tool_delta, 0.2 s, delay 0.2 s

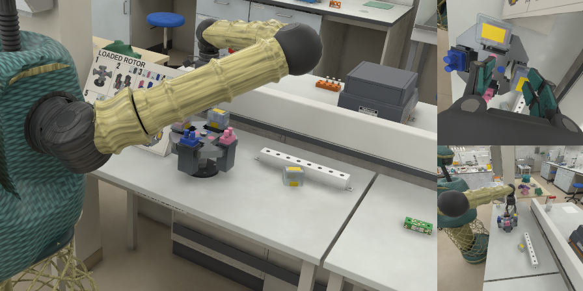R 7 664 1563, 0 100 1, 52 -1 86, 65. Base. Camera 881, 3 46 89, 100 -7 0

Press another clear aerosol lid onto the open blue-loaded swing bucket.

R569425498500500504500 B500500500
